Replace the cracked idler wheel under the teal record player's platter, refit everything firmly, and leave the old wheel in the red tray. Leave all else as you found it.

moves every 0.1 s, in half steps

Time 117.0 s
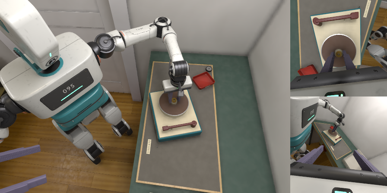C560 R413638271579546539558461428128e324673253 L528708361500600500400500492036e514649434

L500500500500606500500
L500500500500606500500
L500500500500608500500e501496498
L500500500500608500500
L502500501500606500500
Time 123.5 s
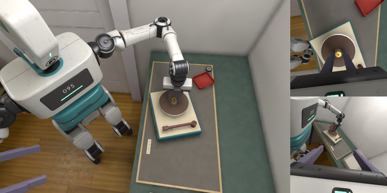C560 R413638271579546539558461428128e324673253 L528708361500600500599500485036e514649435

L498502499502554501500
L498502499500586500500
L500500500500602500500
L500500500500606500500
L500500500500608500500e500492504
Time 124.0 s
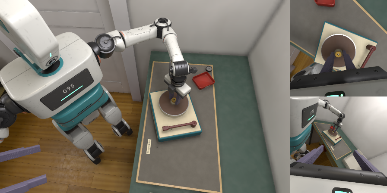C560 R413638271579546539558461428128e324673253 L528708361500600500553500415036e514649434

L500500500500608500500
L500500500500608500500
L500502500500608500500
L500500500500606500500
L500498500499606502500
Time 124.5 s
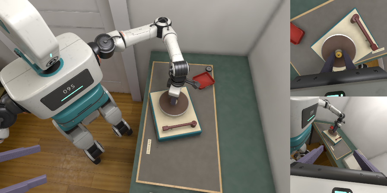C560 R413638271579546539558461428128e324673253 L528708361500600500455500410036e514648434

L500500500499608502500
L500500500500608500500
L500500500498606499500
L500500500500606500500
L500500500500608500500
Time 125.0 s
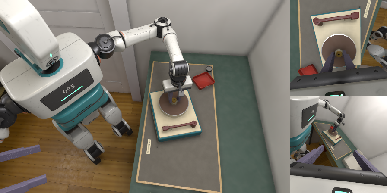C560 R413638271579546539558461428128e324673253 L528708361500600500400500492036e514649434

L500500500500608500500
L499500502500608500500
L500500500500608500500e501492498
L500500500500606500500
L500500500500606500500
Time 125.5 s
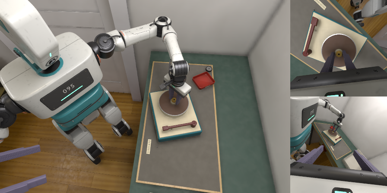C560 R413638271579546539558461428128e324673253 L528708361500600500441500581036e514648435

L500500500500608500500
L500500500500608500500
L500500500502606501500
L500500500502606501500
L500500500500608500500
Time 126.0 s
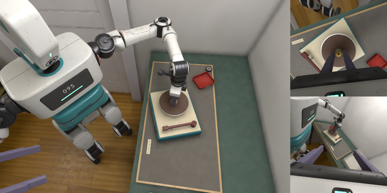C560 R413638271579546539558461428128e324673253 L528708361500600500539500592036e514648434

L500500500500608500500
L500500500500606500500
L500500500500606500500
L500500500500574500500
L500500500500530500500
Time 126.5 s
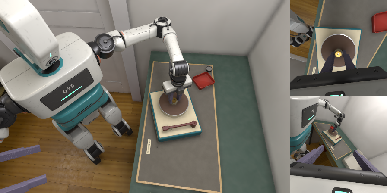C560 R413638271579546539558461428128e324673253 L528708361500600500595500533036e514648434

hold
L500500500500500500500
L500500500500500500464
hold
hold
hold
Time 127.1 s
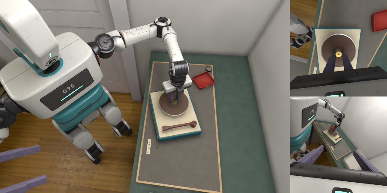C560 R413638271579546539558461428128e324673253 L528708361500600500595500532025e514648434

hold
L502500501500490500500
L502500501500476500500
L502500501500446500500
L502500501500414500500
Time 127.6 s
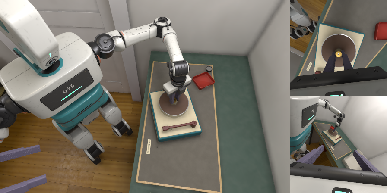C560 R413638271579546539558461428128e324673253 L528708361500600500581500558025e514648434

L502500501500398500500
L502500501500394500500e501494498
L500500500500392500500
L500500500500392500500
L500500500500394500500
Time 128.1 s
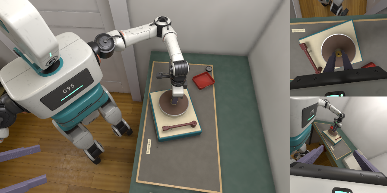C560 R413638271579546539558461428128e324673253 L528708361500600500493500600025e514648435

L500500500500394500500
L500500500500394500500
L501500498500392500500
L501500498500392500500
L501500498500394500500
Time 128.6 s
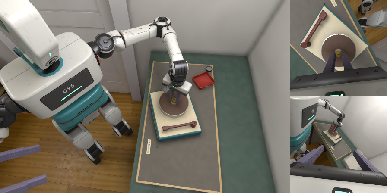C560 R413638271579546539558461428128e324673253 L528708361500600500411500546025e514648435

L501500498500394500500
L501500498500392500500
L501500498500392500500
L503500499500394500500e502496496
L503500499500394500500
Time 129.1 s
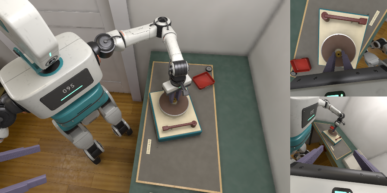C560 R413638271579546539558461428128e324673253 L528708361500600500414500449025e514648435

L503500499500392500500
L503498499500392500500
L503498499500394500500
L503496499500394500500
L503494499500392500500
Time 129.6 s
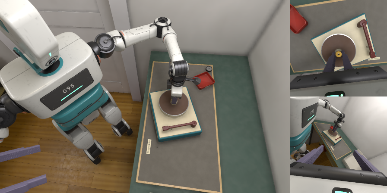C560 R413638271579546539558461428128e324673253 L528708361500600500499500400025e514649434

L503492499500392500500
L503492499500394500500
L503490499500426500500
L502492501500470500500
hold
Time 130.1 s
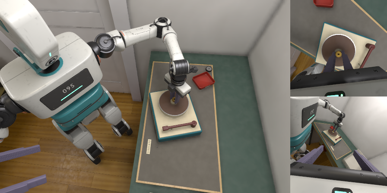C560 R413638271579546539558461428128e324672253 L528707361500600500559500420025e514649434

hold
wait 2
L500488500
L502478501
L513472501500504500500
L527474503500512500500e504490495
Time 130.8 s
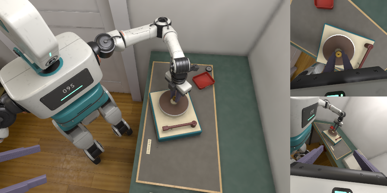C560 R413638271579546539558461428128e324673253 L529703361500600500558500419025e514648434

L544488504500522500500
L556502507501530498500
L560514507501534498500
L560520507500536500500
L559526506500536500500
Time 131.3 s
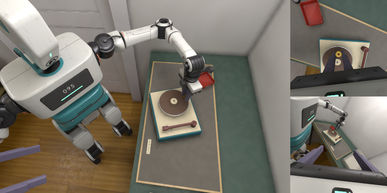C560 R413638271579546539558461428128e324673253 L544704363499600500533501406025e516649431

L559530506499536497500
L556532507499536497500
L554534506499536497500
L554538506501536498500
L552540505501536498500
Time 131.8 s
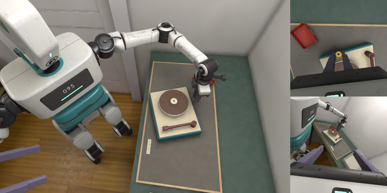C560 R413638271579546539558461428128e324673253 L559713365500600500499500400025e517652426

L548544506500536500500
L543546506498536499500
L538548503499534497500
L530550502499532497500
L519548502501524498500
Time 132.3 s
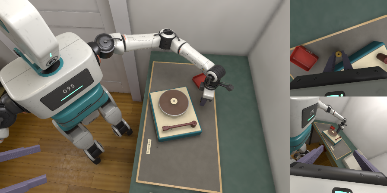C560 R413638271579546539558461428128e324673253 L570726366500600500467500406025e519656420

L512544503501514498500
L504536500500508500500
L500526500
L500512500
hold
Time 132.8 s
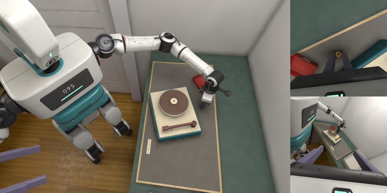C560 R413638271579546539558461428128e324673253 L572735366500600500460500408025e519659418

hold
L500502500500500500511
hold
hold
hold
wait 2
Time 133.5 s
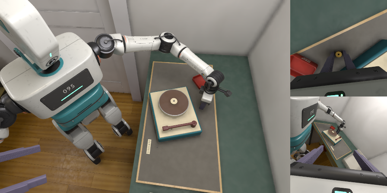C560 R413638271579546539558461428128e324673253 L572735366500600500460500408036e519659418

L500484500500500500517
L498466499499502497500
L494446498496510494500
L488434497494518489500
L476432496491524485500
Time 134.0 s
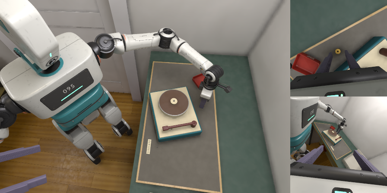C560 R413638271579546539558461428128e324673253 L571724366505600497453500412053e518655424

L466434494488528482500
L456438492487530484500
L448444490487530485500
L443450490485530485500
L439454491485530485500
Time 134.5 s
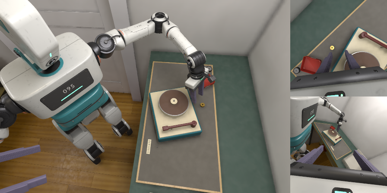C560 R413638271579546539558462428128e324673253 L558708363519596482431501428053e510644442

L433458488483532488500
L429464487483532488500
L425472487481530489500
L422482488480530491500
L429500489482528492500e449468537
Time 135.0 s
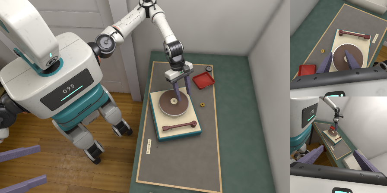C560 R413638271579546539558461428128e324673253 L538699360523589460413500451053e496631457

L439516489485524494500e463484525
L464532493490514498500e482492512
L486544498496506500500
L496546500
L500538500
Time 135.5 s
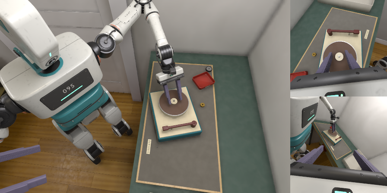C560 R413638271579546539558461428128e324673253 L529708359520585451407500462053e491629460

L500522500
hold
hold
hold
L502500501500500500460
L502500501500500500460
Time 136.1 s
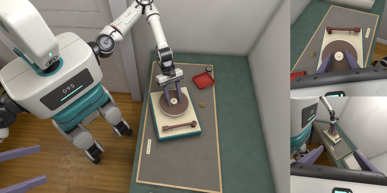C560 R413638271579546539558461428128e324673253 L529710359520585451407500462053e492629459

L500500500500500500460
L500500500500500500460
L500500500500500500464
hold
hold
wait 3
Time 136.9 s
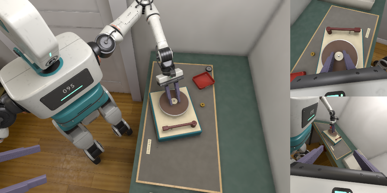C560 R413638271579546539558461428128e324673253 L529710359520585451407500462036e492629459

L500484500
L500466500
L501456498
L501454498
L502450490
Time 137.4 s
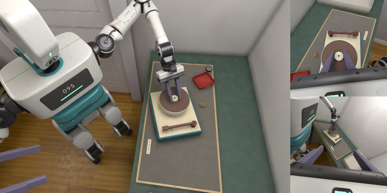C560 R413638271579546539558461428128e324673253 L529701358519585451407500462036e490628460

L503446477499498497500
L507442449498494499500
L511442424500490500500
L513450410500490500500
L512460403498490499500
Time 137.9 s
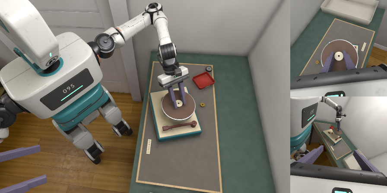C560 R413638271579546539558461428128e324673253 L532687340523585453410500456036e505638449

L513470399498488499500
L514478397498488499500
L512490396498490499500e548538379
L511504396498490499500e534526386
L511520400498490499500
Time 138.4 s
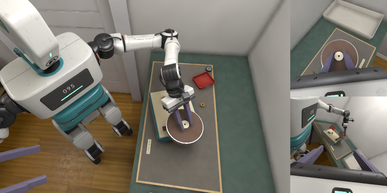C560 R413638271579547539558461428128e324672253 L536684312528585456416500446036e521652415

L511534404498490499500
L511552415498490499500
L510570426498490499500
L508586442498490499500
L506594457498490499500
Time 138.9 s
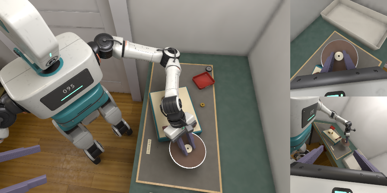C560 R413638271579547539558461428128e324672253 L539703291533585459422500437036e521660394

L503596473500490500500
L500594485500492500500
L501580494
L500562500500498500500
L499542502
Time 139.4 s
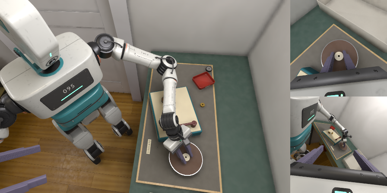C560 R413638271579546539558461428128e324673253 L539724288535585461426500433036e518670389

L499528502
L497514501
L499502502
hold
hold
L500502500500500500511
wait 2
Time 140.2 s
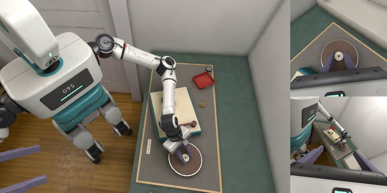C560 R413638271579546539558461428128e324673253 L539727288535585461426500433038e517671390

hold
hold
hold
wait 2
R518512514500500500460 L499484502
R538526532501500503460 L498466504500502500500
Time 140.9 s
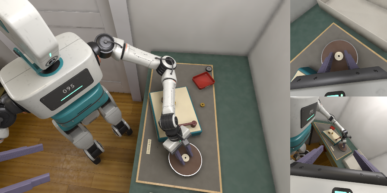C560 R416640273579547539558462428128e325673253 L539725288535585461426500433047e517671390

R556538546502498505460 L496446520504508502500
R567544556504498506500 L490434539508514506500
R574548561504498506500 L481432559513520510500
R574548561506498507460 L473438578515524511500
R572548560506498507460e563512481 L472446588517528512500
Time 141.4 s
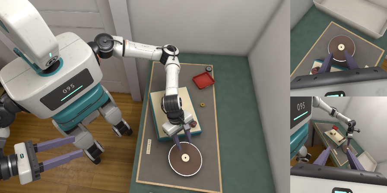C560 R435653289575550543562469428057e331672250 L534708303523590464415501447047e521662399

R572550560505500509460e577518483 L472454595517528512500
R574550561505500509460 L470460598518526510500
R574550561503498508472 L470466603520526509500
R572552560503498508500 L470470605520528509500
R572552560506498507500 L472476605520528509500
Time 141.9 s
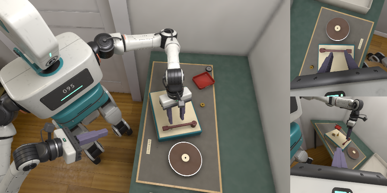C560 R455667306570555547566477428000e355678247 L526697331508597476405501470047e520653418

R572552560506498507500 L471484607521528507500
R573552558503500508500 L470494609520528504500
R573554558503500508500 L472506610520526504500
R570554559505498509500 L473520606520526504500
R570556559505498509500 L476540590520526504500
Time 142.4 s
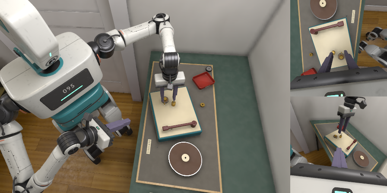C560 R474681323564558551569486429000e377685255 L519699360501600492400501495047e513645437

R571556557505498509500 L481556573519522502500
R572558555505500509500 L490558544513514501500
R571560557503500508500 L496546518504506500500
R569562556503498508500 L499526506502502501500
R567562556505498509500e552518555
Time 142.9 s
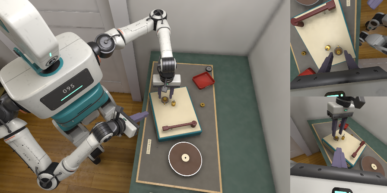C560 R493698338558561554571494430000e394689267 L516710368500600500400500505047e509644443

R565566552505500509500
R560568548504500506500
R548564536503500503500
R531558524
R517546512
